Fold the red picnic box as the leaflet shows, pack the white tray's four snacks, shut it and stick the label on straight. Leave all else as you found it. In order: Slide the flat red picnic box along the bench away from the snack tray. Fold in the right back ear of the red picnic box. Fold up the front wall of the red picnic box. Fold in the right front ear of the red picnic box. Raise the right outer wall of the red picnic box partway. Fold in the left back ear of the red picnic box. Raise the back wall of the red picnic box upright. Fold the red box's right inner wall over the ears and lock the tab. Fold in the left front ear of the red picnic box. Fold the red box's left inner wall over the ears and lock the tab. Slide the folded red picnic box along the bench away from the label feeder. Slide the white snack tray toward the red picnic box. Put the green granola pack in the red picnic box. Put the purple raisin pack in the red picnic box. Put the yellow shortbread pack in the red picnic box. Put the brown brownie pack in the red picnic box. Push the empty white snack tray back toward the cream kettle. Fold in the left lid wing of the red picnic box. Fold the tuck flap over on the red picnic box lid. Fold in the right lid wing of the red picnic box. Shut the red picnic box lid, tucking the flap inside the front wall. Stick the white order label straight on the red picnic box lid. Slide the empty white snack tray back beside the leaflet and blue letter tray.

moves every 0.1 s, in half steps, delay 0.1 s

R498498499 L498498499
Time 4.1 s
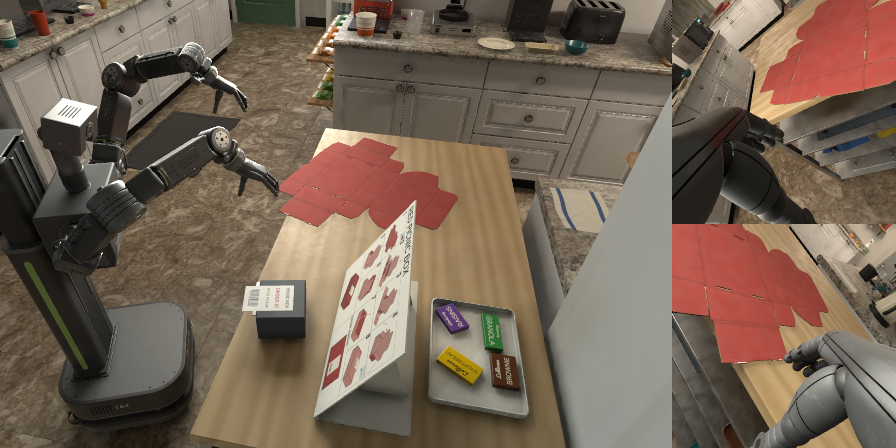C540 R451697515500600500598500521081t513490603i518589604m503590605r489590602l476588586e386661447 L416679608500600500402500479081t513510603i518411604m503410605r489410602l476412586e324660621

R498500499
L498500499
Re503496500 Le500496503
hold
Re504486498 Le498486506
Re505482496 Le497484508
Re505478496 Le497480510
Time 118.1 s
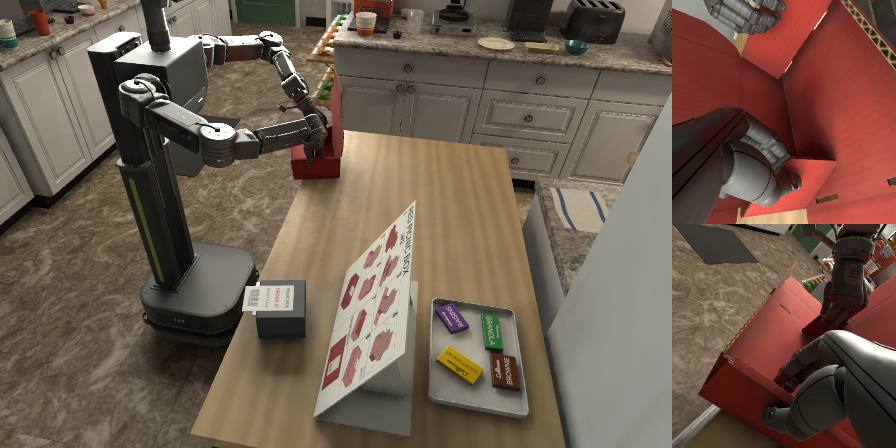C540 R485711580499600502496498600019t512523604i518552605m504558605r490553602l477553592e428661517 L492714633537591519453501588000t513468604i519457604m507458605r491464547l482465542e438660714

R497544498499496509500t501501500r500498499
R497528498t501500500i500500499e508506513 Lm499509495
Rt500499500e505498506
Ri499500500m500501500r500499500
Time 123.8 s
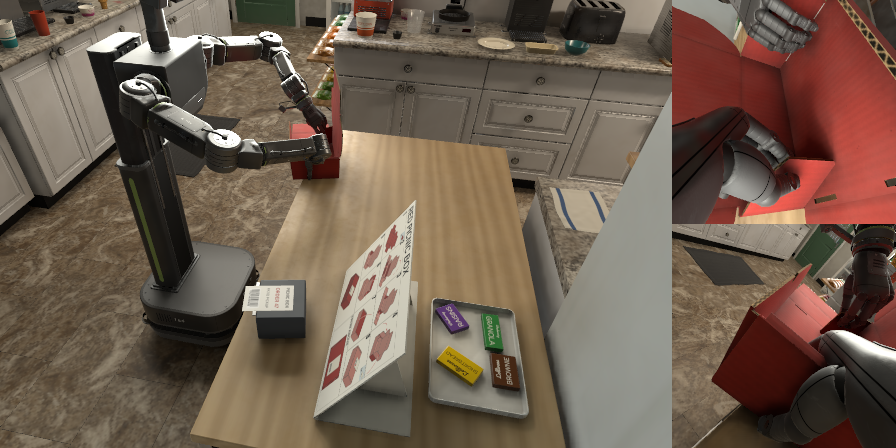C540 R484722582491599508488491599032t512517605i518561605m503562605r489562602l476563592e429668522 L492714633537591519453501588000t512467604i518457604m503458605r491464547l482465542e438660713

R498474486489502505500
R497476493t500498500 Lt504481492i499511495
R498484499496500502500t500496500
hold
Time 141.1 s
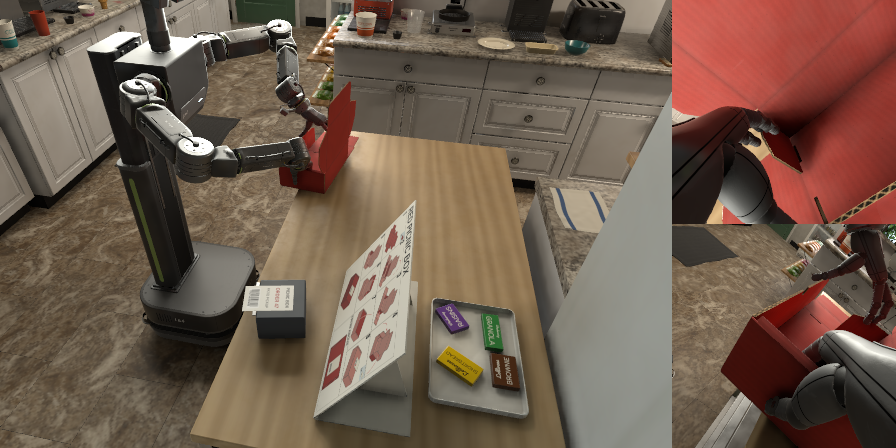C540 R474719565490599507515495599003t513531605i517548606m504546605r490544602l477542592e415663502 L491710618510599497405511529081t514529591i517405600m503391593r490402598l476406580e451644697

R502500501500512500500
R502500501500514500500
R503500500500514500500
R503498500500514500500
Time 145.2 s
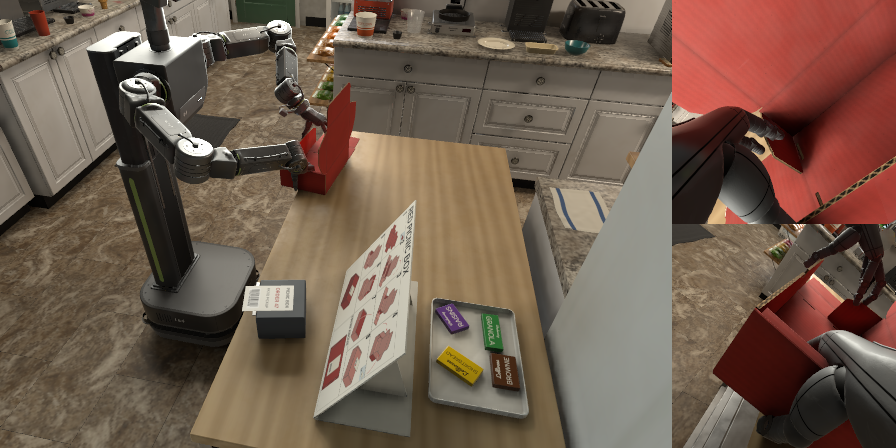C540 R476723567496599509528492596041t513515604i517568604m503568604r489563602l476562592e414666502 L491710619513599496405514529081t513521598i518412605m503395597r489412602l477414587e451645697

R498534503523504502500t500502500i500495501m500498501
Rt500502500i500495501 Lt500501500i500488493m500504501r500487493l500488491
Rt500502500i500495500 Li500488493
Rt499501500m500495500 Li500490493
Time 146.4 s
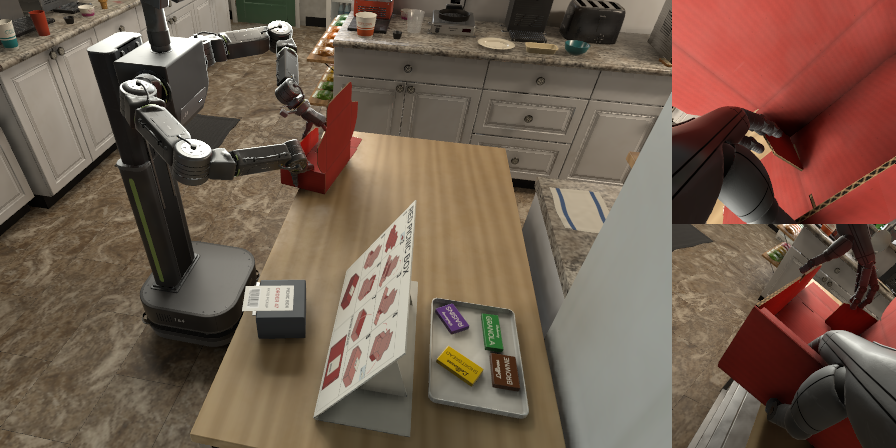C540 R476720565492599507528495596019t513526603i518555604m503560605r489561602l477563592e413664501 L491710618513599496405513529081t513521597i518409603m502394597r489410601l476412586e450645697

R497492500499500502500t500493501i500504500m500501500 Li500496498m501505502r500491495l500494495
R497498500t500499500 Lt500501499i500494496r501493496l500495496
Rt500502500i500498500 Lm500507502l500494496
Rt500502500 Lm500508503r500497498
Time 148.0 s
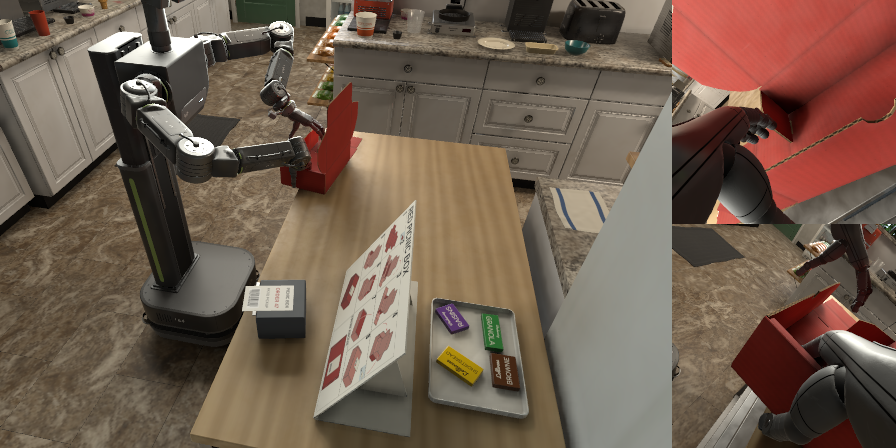C540 R474719564490599505511496599032t512517604i518561605m503562605r489562602l477564591e415663502 L479711619512599498401512511081t513522597i518399597m503399598r489399595l476402578e452645695

hold
hold
hold
L499500509502516501500
L501500516503530502500
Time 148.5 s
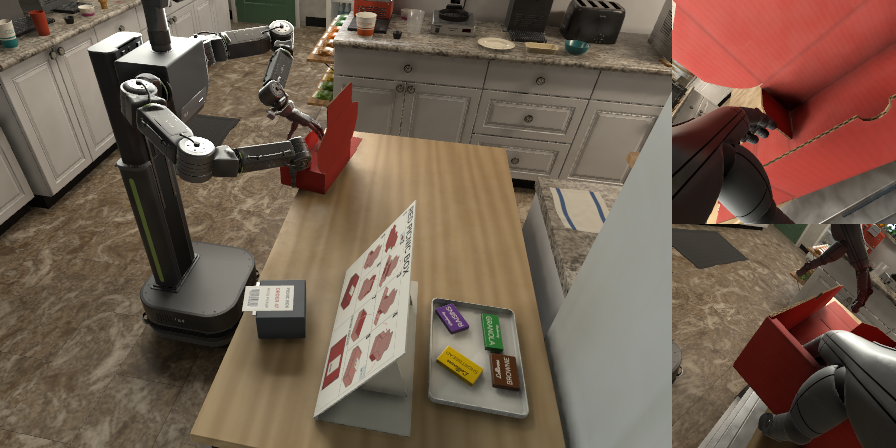C540 R473719564490599505509496599032t512517604i518561605m503562605r489562602l477564591e415663502 L478711619512599498401512510081t513522597i518399597m503399598r489399595l476402578e452644694

L504500522504542505500
L502500524504546505500
L505500524504546505500e468484551
L504500522504546505500e471484540
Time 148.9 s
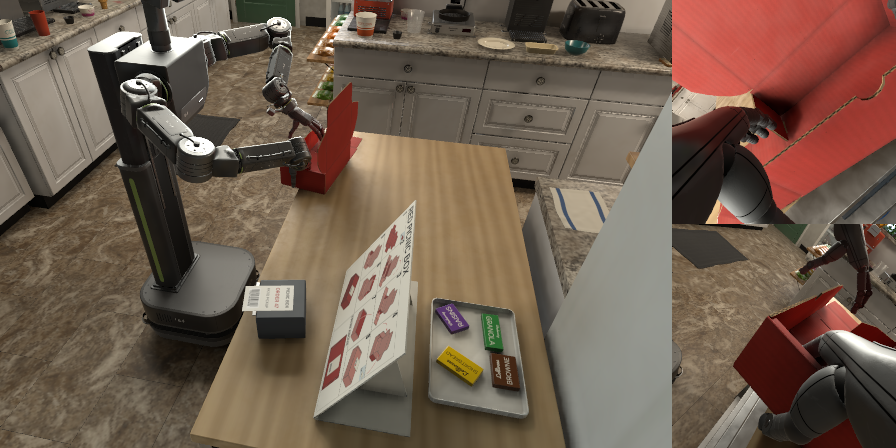C540 R473719564490599505509496599032t512517604i518561605m503562605r489562602l477564591e415663502 L479712623509600498406509533081t513522597i518399597m503399598r489399595l476402578e447642703

L504500522504546505500e473482534
L504500522504546505500
L504502522504546505500
L504500522504546505500e478494526
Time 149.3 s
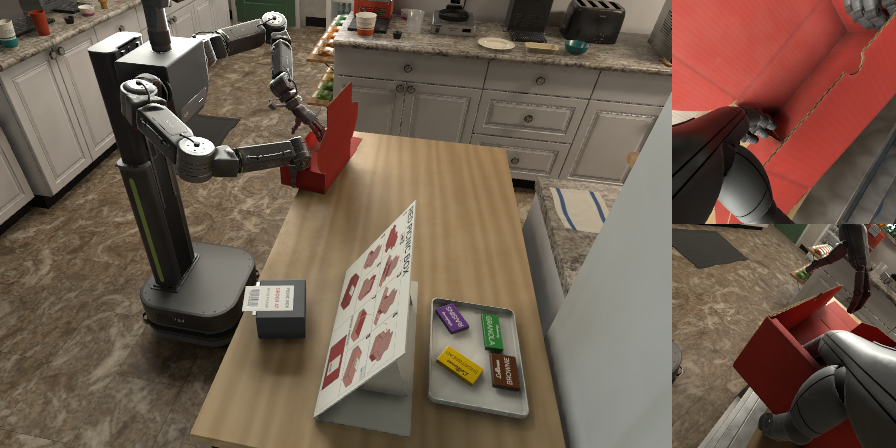C540 R473719564490599505510496599032t512517604i518561605m503562605r489562602l477564591e415663502 L480712626505600499416505554081t513522597i518399597m503399598r489399595l476402578e443640708

L504500522504546505500e481500523
L504500522504548505500e484500518
L504500522502548504500e488502513
L503500520502548504500e491508513
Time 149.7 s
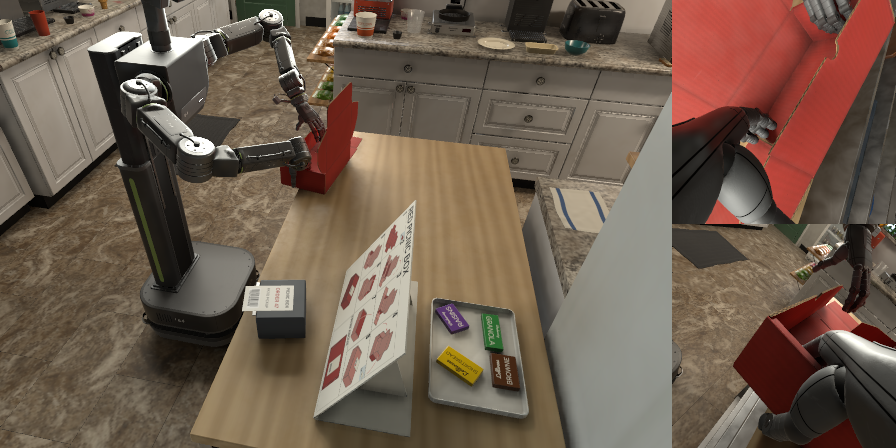C540 R473719564490599505510496599032t512517604i518561605m503562605r489562602l477564591e415663502 L480712630502600499434502575081t513522597i518399597m503399598r489399595l476402578e440639712

L500502520502546504500e493514510
L496502519500546503500e494520508
L485502514499540502500e492522511
L475502511500534500500
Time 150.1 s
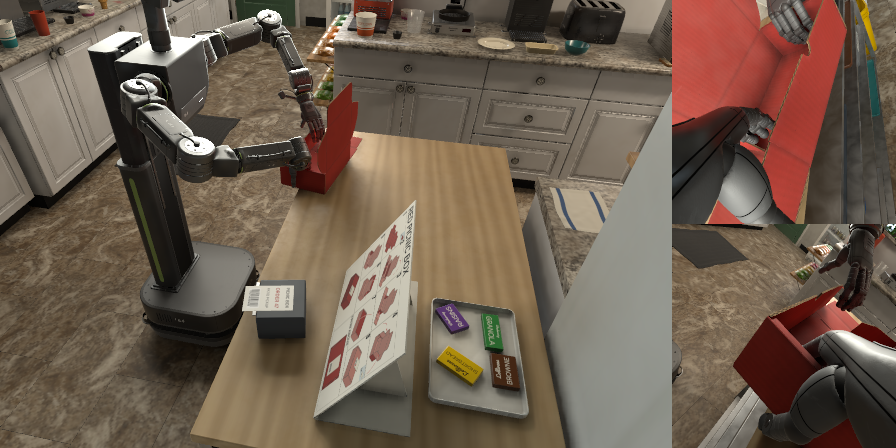C540 R473719564490599505510496599032t512517604i518561605m503562605r489562602l477564591e415663502 L481713633500600500456500590081t513522597i518399597m503399598r489399595l476402578e438641714

L464502506
L457500501
L454500499500502500500
L452498498
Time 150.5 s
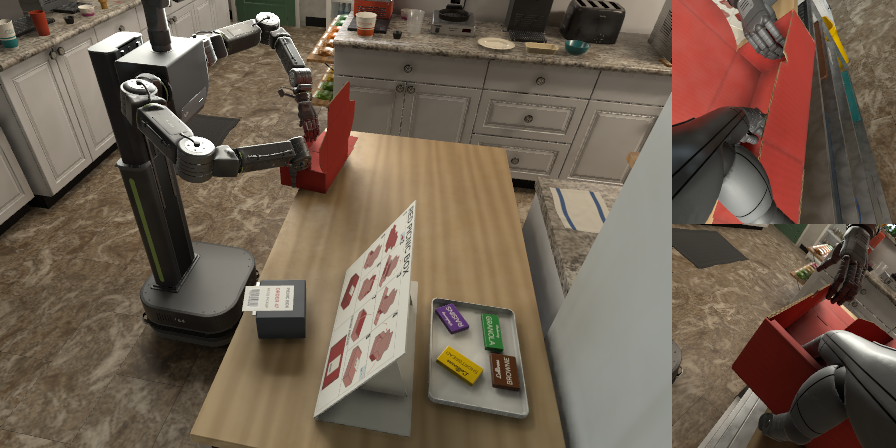C540 R473719564490599505510496599032t512517604i518561605m503562605r489562602l477564591e415663502 L476713634500600500470500595081t513522597i517399597m503399598r489399595l476402578e436643717

L452498498500498500500i500501501
L457496498
L473480500500494500500
L493462503500492500500
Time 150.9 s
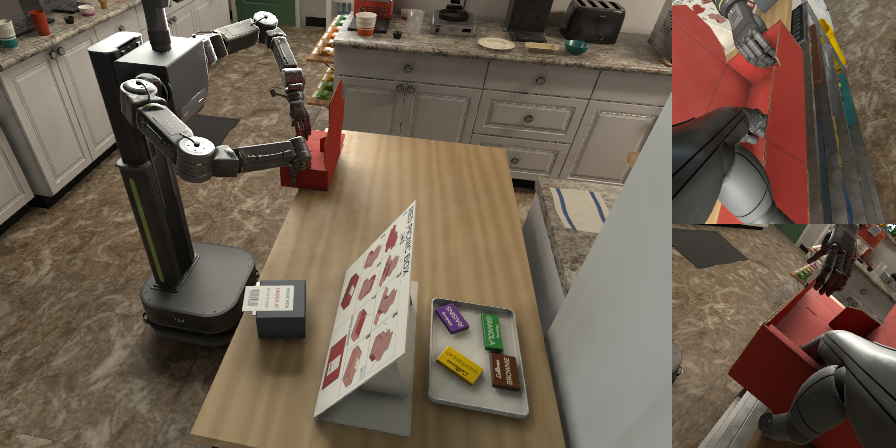C540 R473719564490599505509496599032t512517604i518561605m503562605r489562602l477564591e415663502 L469713634500600500469500595081t513522597i517399597m503399598r489399595l476402578e433643719

L511438508500486500500
L518426513500482500500e484474508
L515440511500484500500
hold
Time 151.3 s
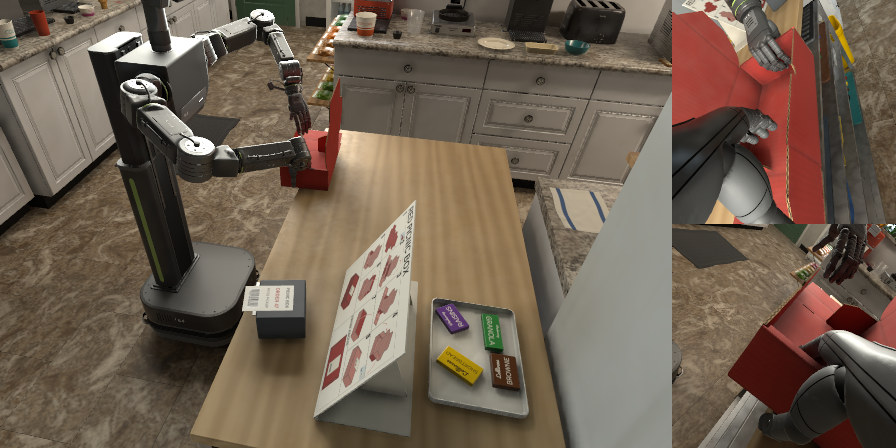C540 R473719564490599505510496599032t512517604i518561605m503562605r489562602l477564591e415663502 L469705635500600500463500593081t513522597i517400598m503399598r489399595l476402578e430641721

hold
hold
hold
hold
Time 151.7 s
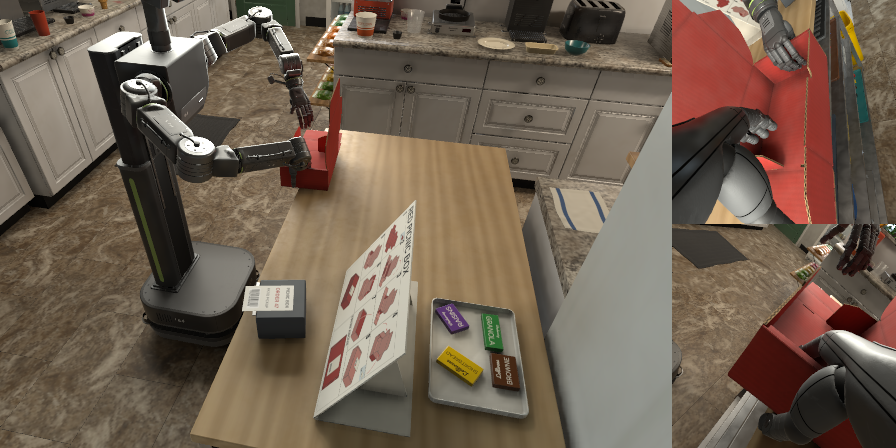C540 R473719564490599505509496599032t512517604i518561605m503562605r489562602l477564591e415663502 L471700636500600500459500591081t513522597i517400598m503399598r489399595l476402578e429639722

Lt500499501i501501501m500500501r500501501
Lt503496503i501505503m501503502r500520505l500507505
Lt502493505i502509505m502508505r501553495l502530512
Lt500491506i502510506m502510506r502562471l505558498
Li501506504m501508505r502542458l506555471
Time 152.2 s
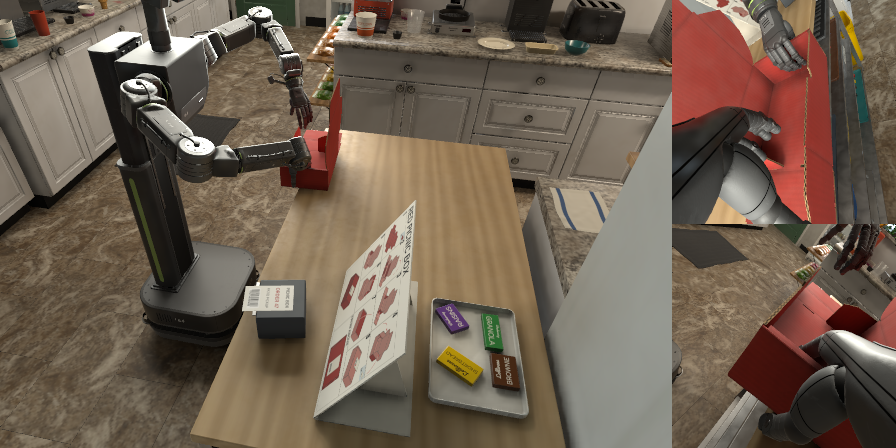C540 R473719564490599505510496599032t512517604i518561605m503562605r489562602l477564591e415663502 L470700636500600500459500591081t514517600i519406602m505404602r490438596l477423588e429639722

Lr502515467l504532463
Lt499498501l501507474
Lm500501500
R500498500498500499500t500497500i500503500m500503500r500503500l500502500 L497498500t500492502i500503501m500503500r500500498
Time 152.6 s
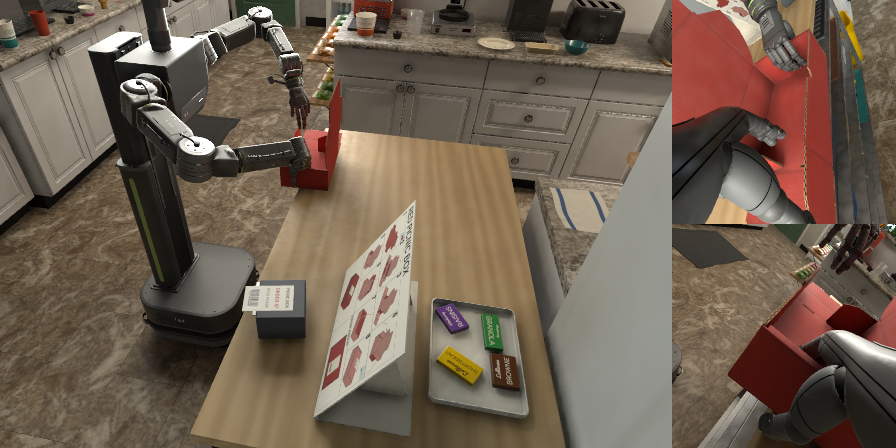C540 R473719564490599505510496599032t512517604i518561605m503562605r489562602l477564591e415663502 L470700636500600500459500591081t513511603i520412605m505410606r492466557l482468552e429639722

R513492502496504492500t500492500i500509500m500508500r500508500l500507501 L492498504498498499500t500487502i500508501m500509500l501500499
R526484504492508484500t500486500i500514500m500513500r500513500l500511500 L488498506497494498500t500487501i500511500m500511500
R528462506493508483500t500483500i500516500m500516500r500516500l500512498 L483500510495492496500m500511500
R522440504493506485500t500483500i500516500m500516500r500513500l500512496e502466497 L482500511494490495500t500496500i500504498m500511500
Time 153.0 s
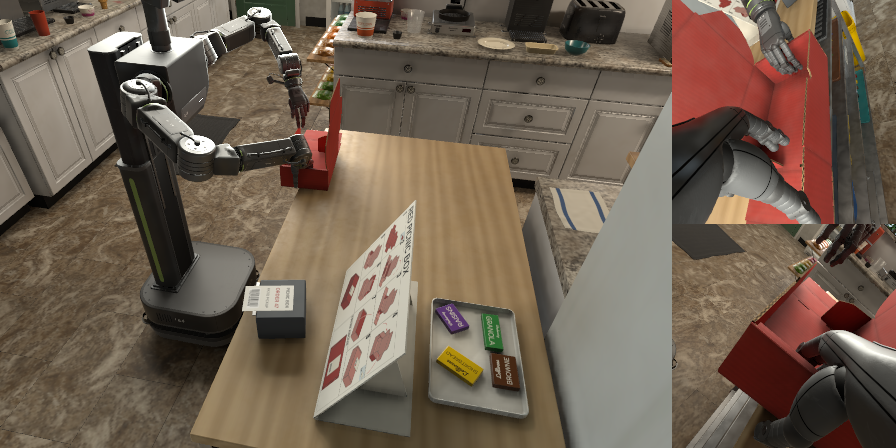C540 R476717564495600502512499599053t512507605i518573606m503572605r489573602l477574592e416662503 L470700636500600499457501590065t513499605i519423607m505420606r492466555l482467550e428640723

R510416503i500510500r500510500e505454496 L482500511492492497500t500498498i501506499m500512500
R507408507498504496500r500506500l500505498 L483498510492490497500t500498498i500512500m500512500
R512426538500510500500l500503499 L486500509494490495500t500492499i500512500m500512499
R522454572500518500500 L490500510494488495500t500488500i500511500m500506500
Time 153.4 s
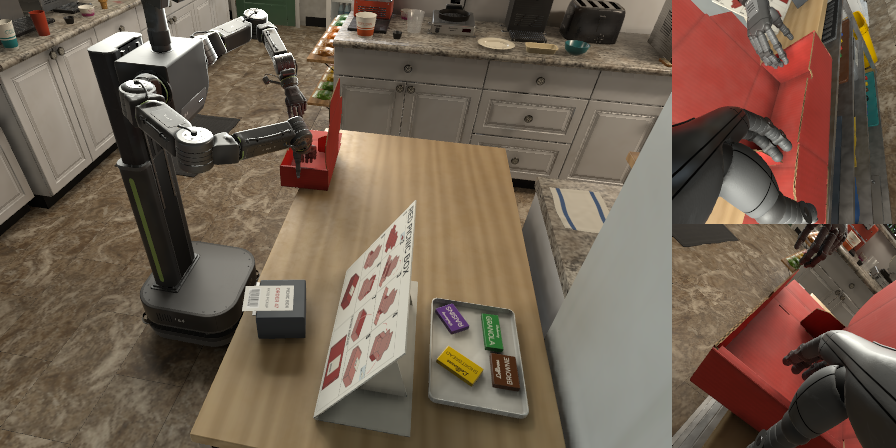C540 R479703566500600500516500599080t512493604i518586605m503585605r489586602l476585588e417654502 L467700638503600494452506587044t513493604i520435605m505437605r492466555l482467550e423642727

R530484598500524500500 L492502511494488495500t500488500i500505500m500505500
R531508607500524500500e551490559 L493500513491488496500t499500500i500501500m500501500
R525546585501520498500 L493500513491488496500t500492499i500506499m500507498r500500499l500500499
R516580556501514498500 L492500511492486494500t500499500i500502500m500501500r499500500l500499500
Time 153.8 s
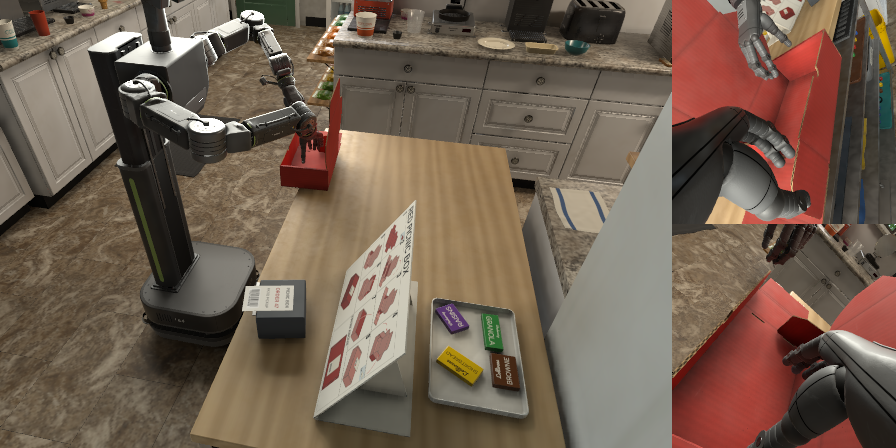C540 R485703582499600499528501596080t512493604i518586605m503585605r489586602l477584588e425653511 L466701640506599490446512583030t513484604i520441605m505442605r492466555l482467550e418645729

R506604526 L485506507494488495500t500496500l500500501
R499610509 L480512500497488498500t500492498i500503499m500503499l500500499
R497594500 L475518497497490498500t501481495i499509498m500509497r500500498l500500498
R497570498 L472518497498490499500t500499500i500500501m501500500r501500500l501500500
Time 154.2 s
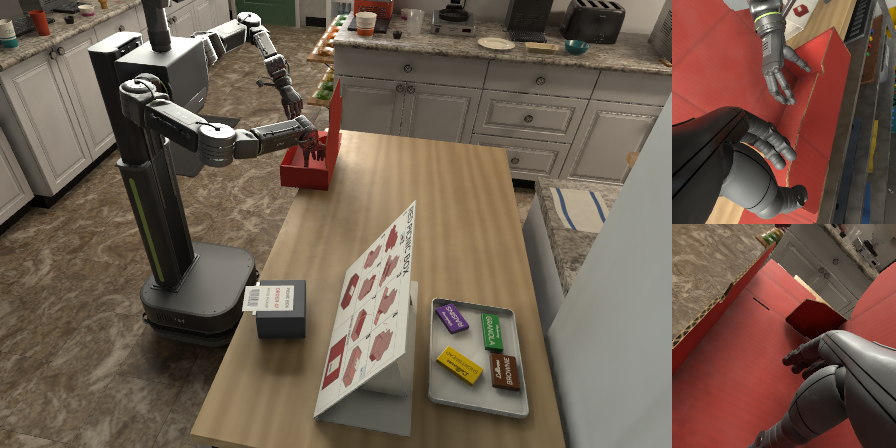C540 R486718586499600500531500595080t512493604i518586605m503585605r489586602l477584588e426659515 L464702641509599488441515579019t513477603i520445605m505445604r491466555l482467550e415646731

R496540499 L471520499497490498500t500506502i500495501m500495502l500500501
L474518498498490499500m500494502
L482524497498494499500
Rt501500500 L494528498
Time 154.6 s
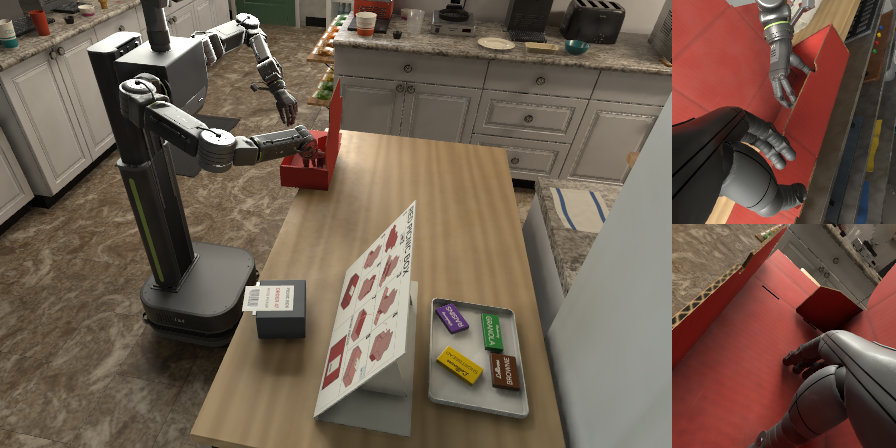C540 R486723586501600501531499595080t512493604i518586605m502585604r489586602l477584588e426664515 L460705641511599487437517576023t513478604i520442605m505442605r492466555l482467550e413648732

R498512499 L498532499t500501500
Rm501501502 L500534500
L501534498
L504532498
